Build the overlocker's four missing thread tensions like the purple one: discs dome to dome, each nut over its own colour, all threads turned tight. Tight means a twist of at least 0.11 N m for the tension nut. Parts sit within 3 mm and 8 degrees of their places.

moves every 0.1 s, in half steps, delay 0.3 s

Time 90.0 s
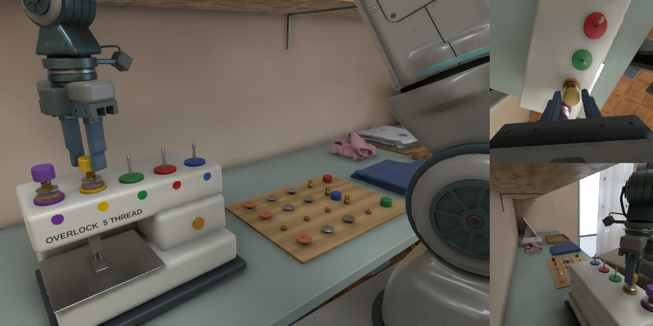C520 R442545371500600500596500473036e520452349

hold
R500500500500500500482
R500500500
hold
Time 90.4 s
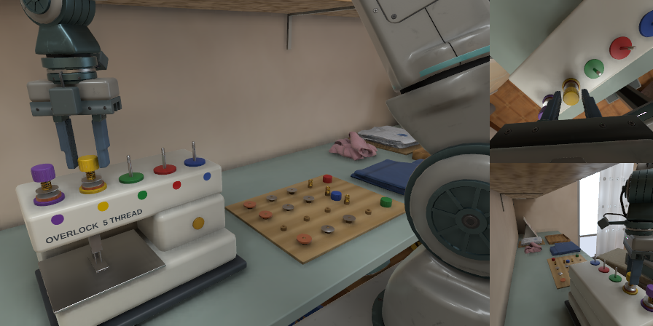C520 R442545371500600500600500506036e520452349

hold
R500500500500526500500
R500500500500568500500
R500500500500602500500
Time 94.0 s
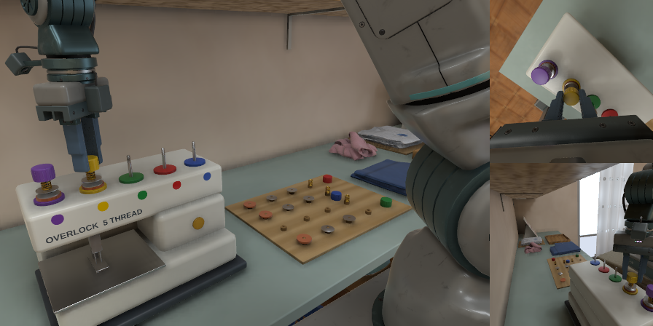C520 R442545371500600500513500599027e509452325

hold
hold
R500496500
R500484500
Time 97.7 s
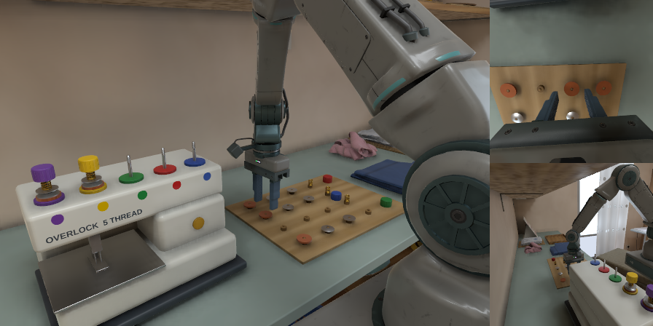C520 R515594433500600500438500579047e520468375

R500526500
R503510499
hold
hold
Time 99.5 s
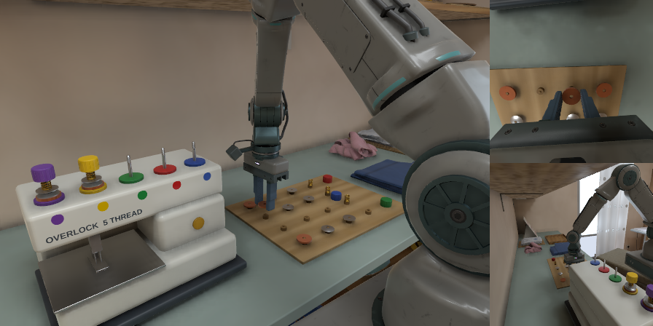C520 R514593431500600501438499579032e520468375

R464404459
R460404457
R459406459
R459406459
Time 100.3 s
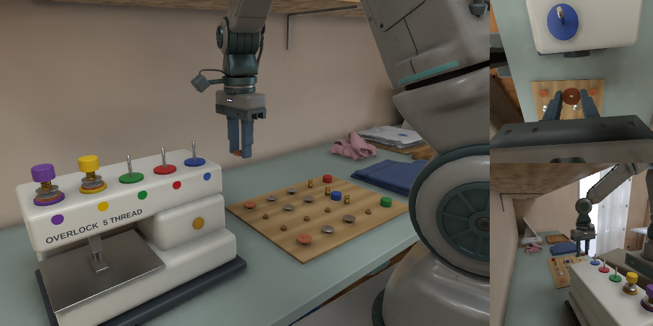C520 R499554416500600500438500579032e525449347

R435436446
R424454441
R415474436
R412486433
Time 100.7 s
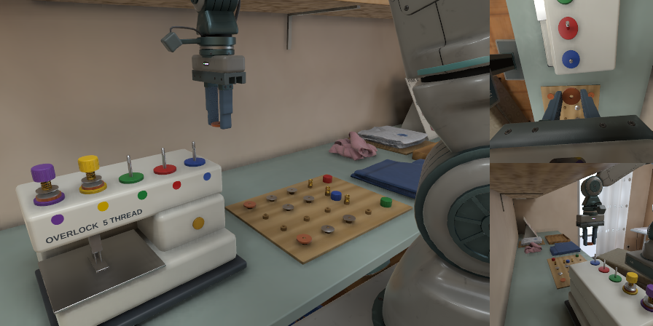C520 R487535405500600500438500579032e531443336

R411494435
R413498436
R420500443
R434502452
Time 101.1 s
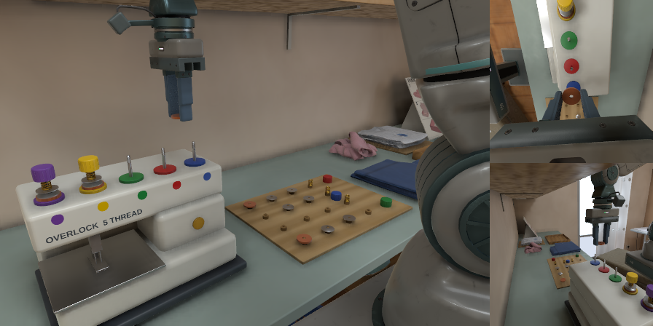C520 R470531392500600500438500579032e528444332

R452500467
R469500477
R485500489
R495500496
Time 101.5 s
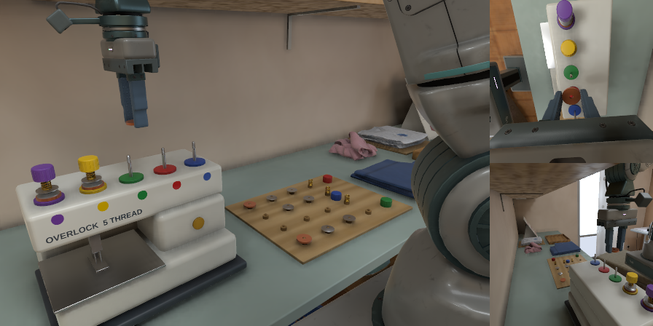C520 R457531383500600500438500579032e523445330

hold
hold
R500532500
R500560500
R499566502
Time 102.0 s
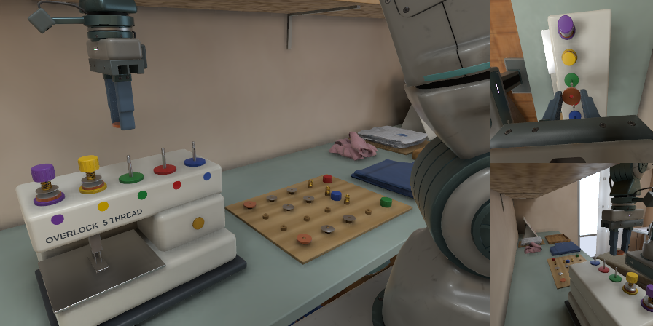C520 R454531380500600500438500579032e521446330

R499546502
R502530501500500500500
R502524501
hold
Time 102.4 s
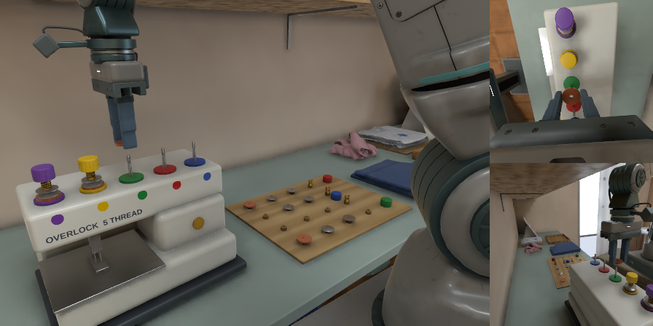C520 R454541381500600500438500579032e518447331

R500506500
hold
hold
R500524500
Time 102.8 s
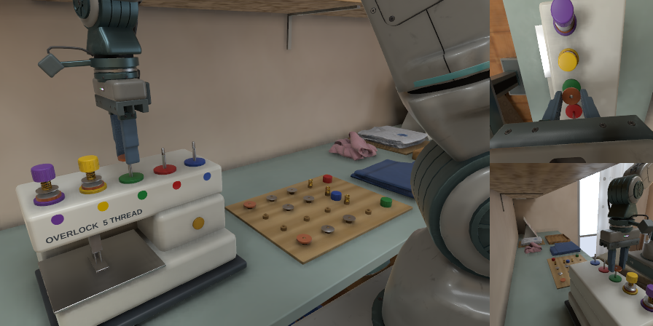C520 R454545381500600500438500579032e517448332

R500546500
R499546502
R499526502
R502508501
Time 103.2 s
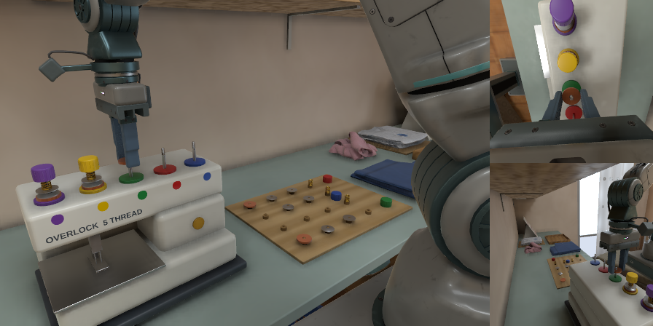C520 R454548381500600500438500579032e516448332

hold
hold
R500500500
hold
hold
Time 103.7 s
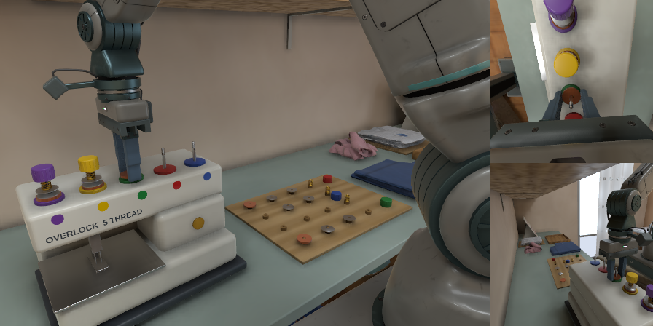C520 R454553381500600500438500579032e514450333

hold
R500500500500500500511
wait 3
R500494500
R502482501
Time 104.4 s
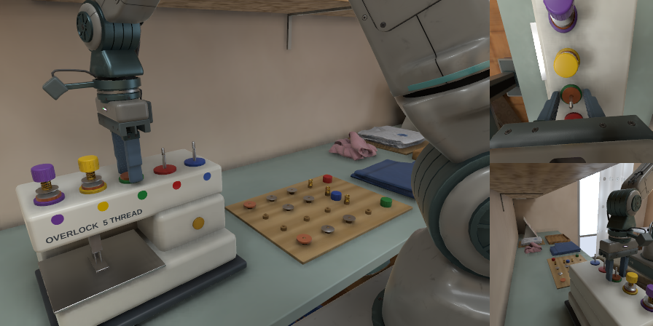C520 R454553381500600500438500579043e513450333

R502464501
R502440501
R510426507
R537426526
R565440545
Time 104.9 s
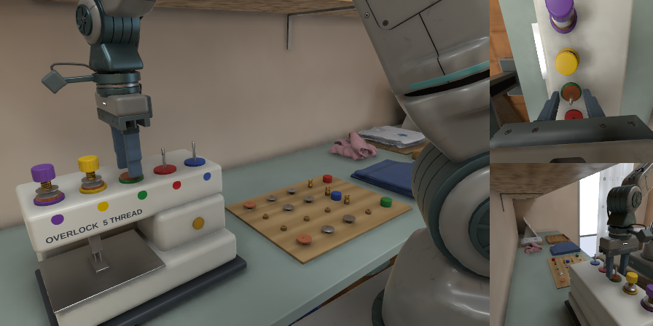C520 R454548381500600500438500579043e516448332

R582460560
R589478565
R593492567
R593500570
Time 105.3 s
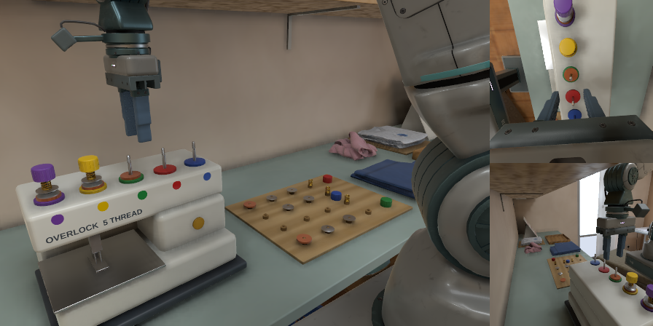C520 R463534387500600500438500579043e525444332

R592512569
R586528566
R577548562
R570566559
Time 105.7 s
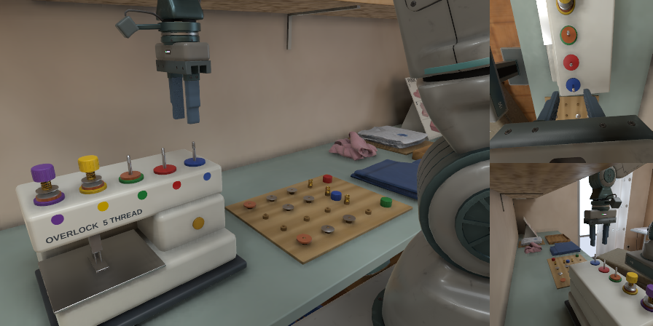C520 R479533399500600500438500579043e530443334

R564576556
R561580554
R559582554
R557584553
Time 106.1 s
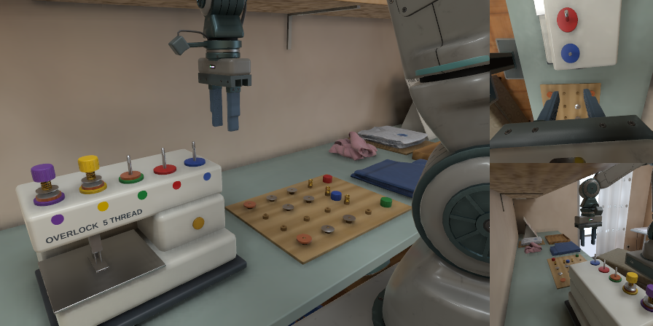C520 R495541411500600500438500579043e530445340

R558584551
R558584551
R557584553
R555586552
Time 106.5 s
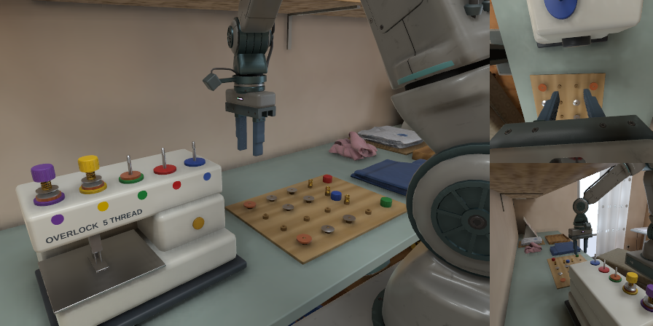C520 R507558422500600499438501579043e526450352

R555586552
R554580549
R549570542
R540556534
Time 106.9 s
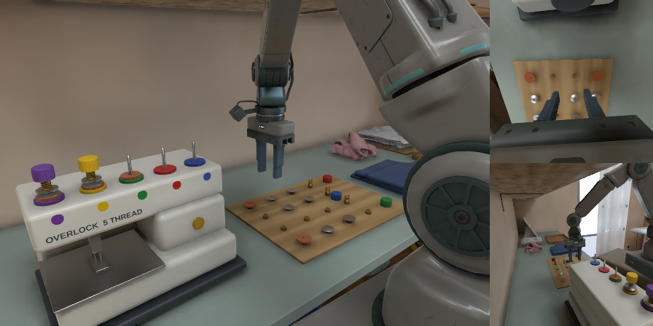C520 R520578434500600499438501579043e525461370

R526540525
R517526516
hold
hold
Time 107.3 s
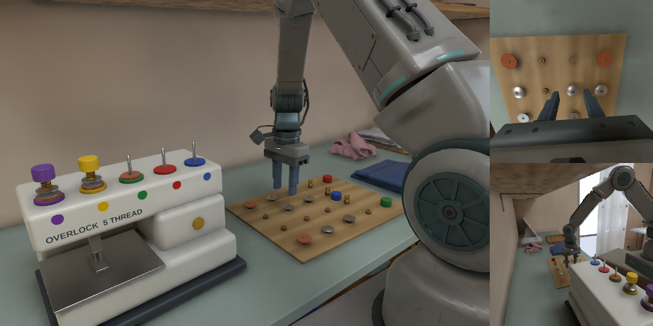C520 R529590441500600499438501579043e527468380

hold
hold
R500526500
R500550500
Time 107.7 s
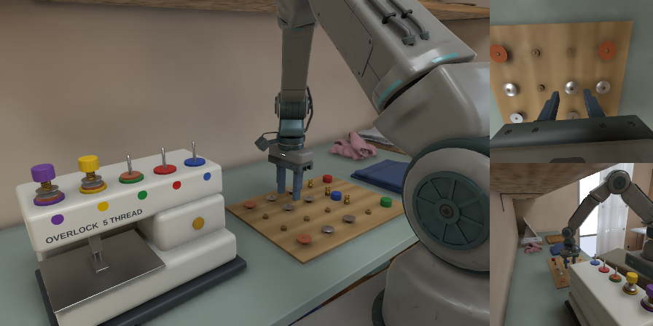C520 R531593443500600500438500579043e528471382

R500550500
R499528502
hold
R501504498
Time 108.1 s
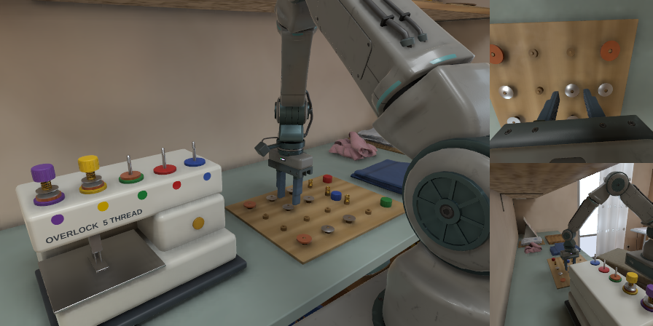C520 R531600443500600499438501579043e527475386

hold
R500500500502500501477
hold
R500500500500500500500
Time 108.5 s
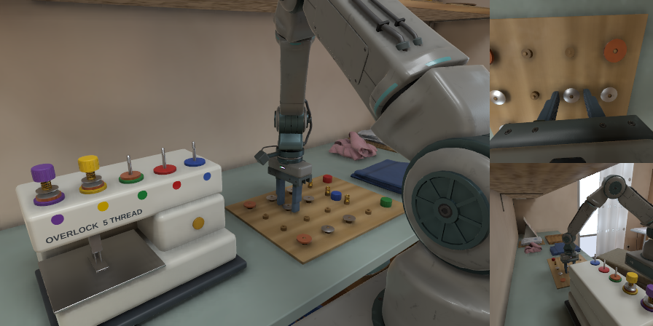C520 R531602443500600500438500579043e527476387

hold
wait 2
R500490500
R500478500
R494456495
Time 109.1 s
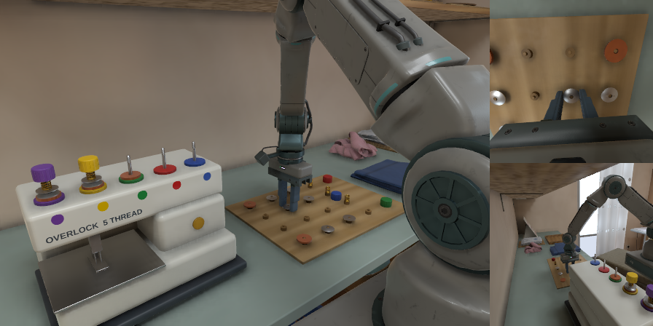C520 R531602443500600500438500579029e527476386

R486438487
R470418471
R458408458
R446404451
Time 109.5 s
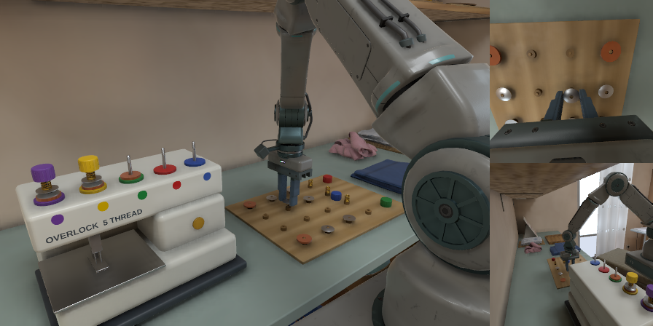C520 R529594442500600500438500579029e527471382

R443406447
R441410446
R440410444
R438412443
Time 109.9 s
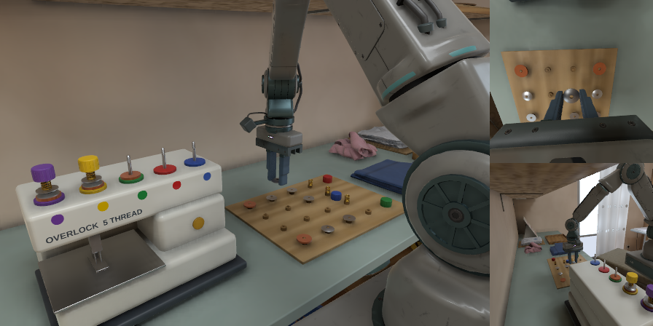C520 R520575433500600500438500579029e525459367

R438412443
R437412445
R437412445
R434416443
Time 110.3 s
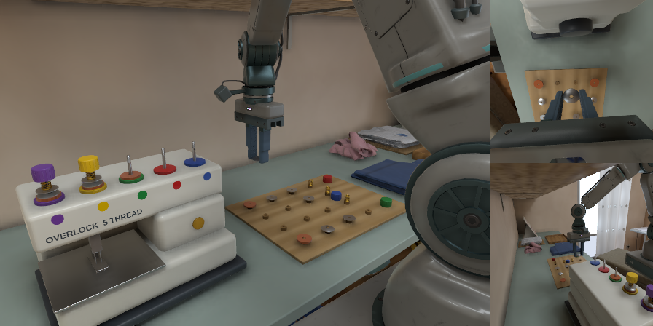C520 R507557422500600500438500579029e527449351

R433420440
R426430437
R418444434
R410466432
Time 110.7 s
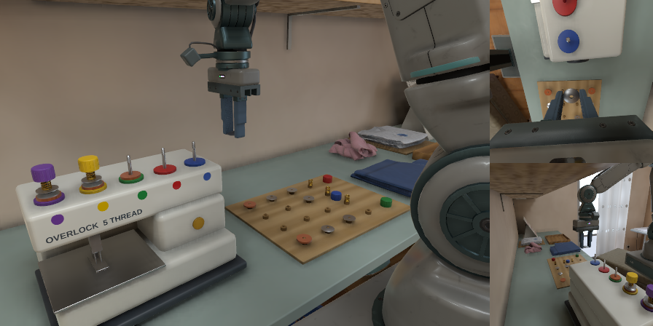C520 R496542412500600501438500579029e530445341

R405484430
R403496429498500499500
R405502430
R414504438
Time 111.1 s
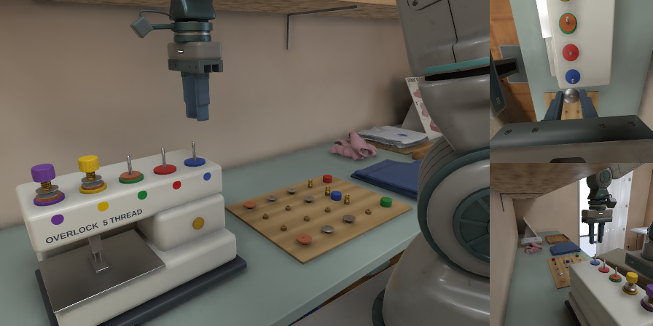C520 R479532398500600501438500579029e531443334

R428506447
R449502463
R465502475
R484500488
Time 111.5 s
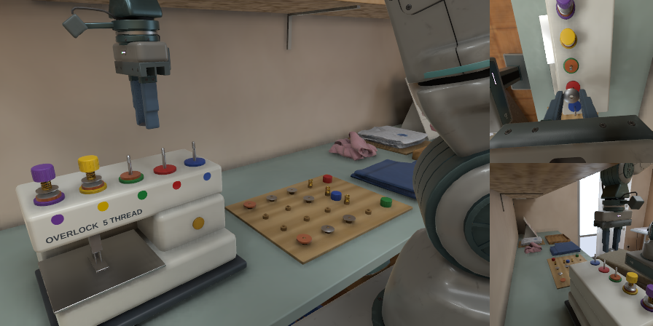C520 R460532385501600500438500579029e525445331

R494500495
hold
hold
hold
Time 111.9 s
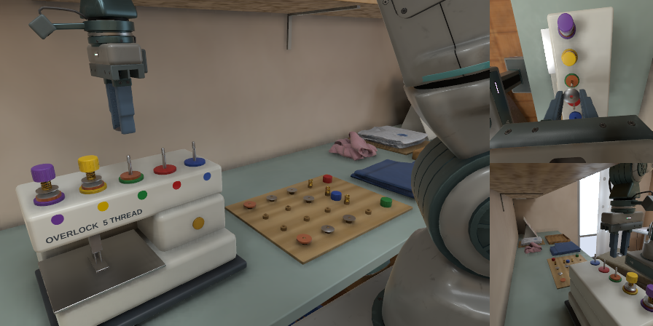C520 R454533380500600500438500579029e521446331

R502524501
R502548501
R499556502
R499544502
R500530500
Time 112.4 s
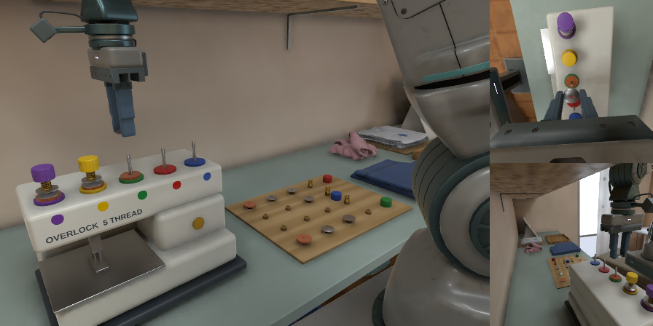C520 R454537380500600500438500579029e520447331

R500522500
R500514500
hold
hold
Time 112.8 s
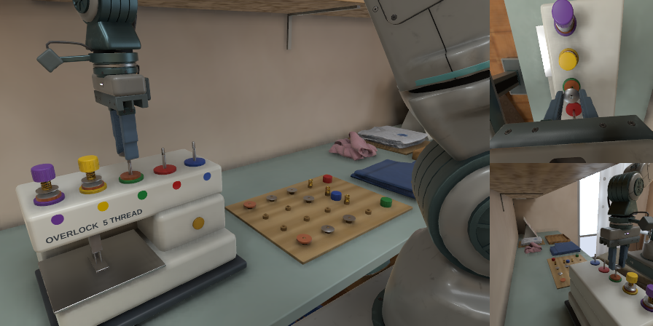C520 R454544381500600500438500579029e517448332

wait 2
R500520500
R500540500
R500540500
R499522502
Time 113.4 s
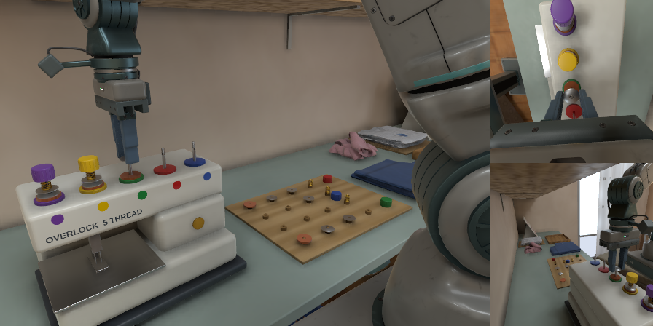C520 R454545381500600500438500579029e517448332

R502508501
hold
hold
R500502500500500500511
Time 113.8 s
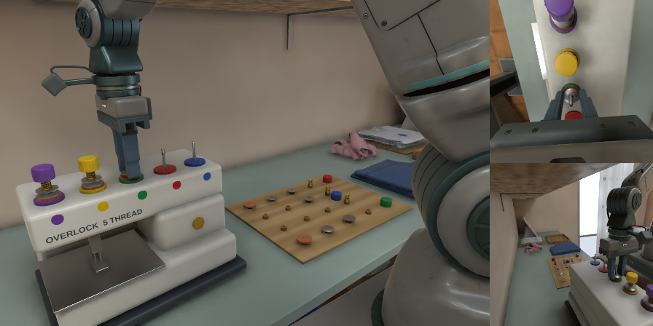C520 R454552381500600500438500579029e514450333

hold
hold
hold
R500490500
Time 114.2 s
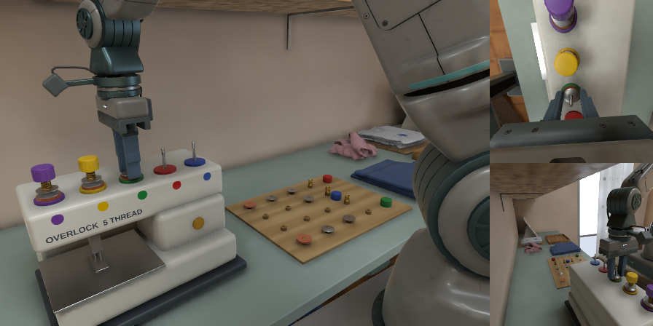C520 R454552381500600500438500579040e514450333

R500476500
R502456501
R504436500
R520428514500500500503
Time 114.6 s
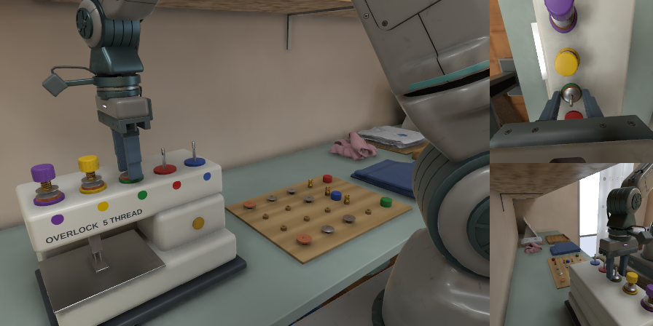C520 R454550381500600500438500579040e515449333

R548432535
R574450554
R587468564
R591484566
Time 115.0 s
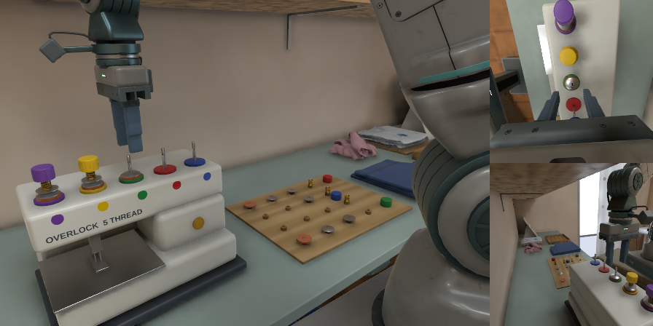C520 R458537384500600500438500579043e522446332

R593494570
R593504570
R592518569
R584536565
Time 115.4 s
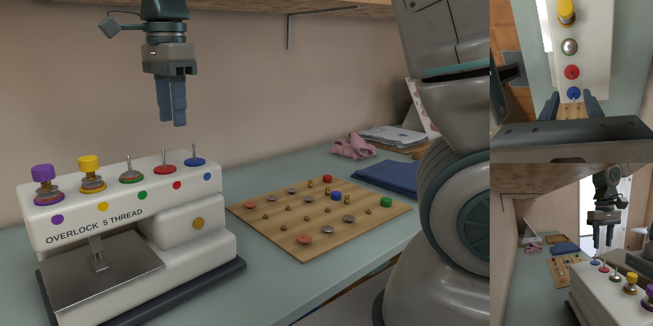C520 R476533397500600500438500579043e530443334

R580552561e491510529
R576562559
R573568558
R570570559
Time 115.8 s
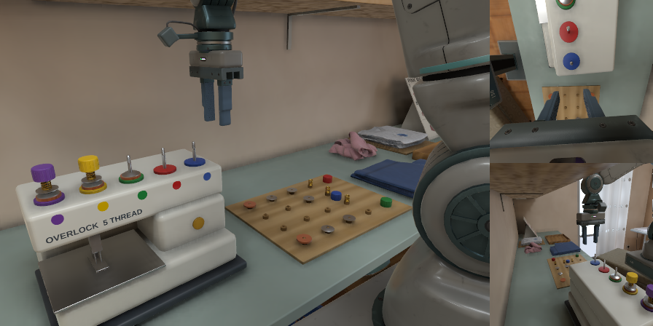C520 R494539410500600500438500579043e531444339

R570572559
R568572558
R568574558502500501500
R567574560
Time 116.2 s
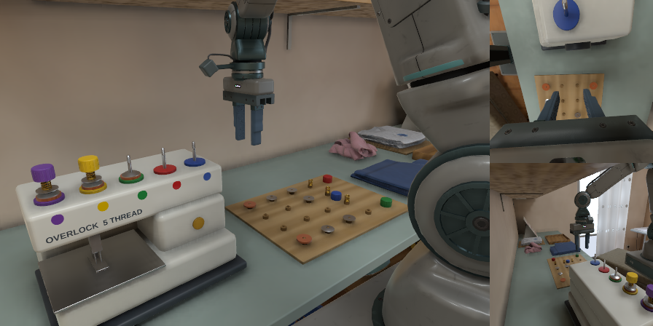C520 R506551420500600499438501579043e529447346

R568572558
R568572558
R568572558
R567572560
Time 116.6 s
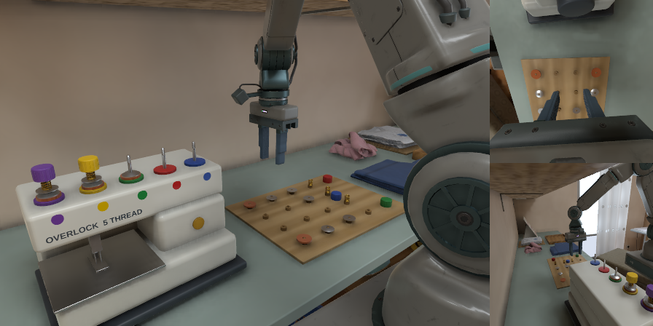C520 R522568433500600500438500579043e527456363

R567570560
R565566554
R557558548
R545544536
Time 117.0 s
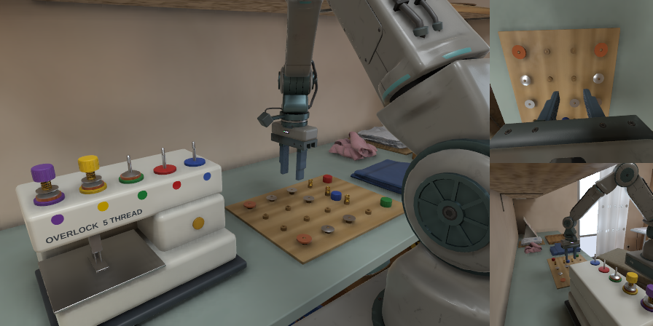C520 R536583445500600500438500579043e530466379

R530530525
R517518515
hold
hold
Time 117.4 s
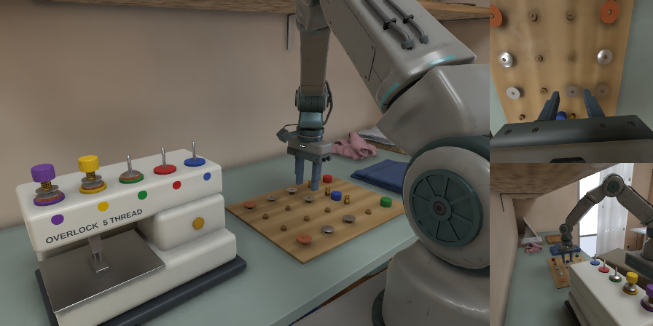C520 R545592452500600500438500579043e534473387

R500498500
hold
R500504500
R500524500
R500546500
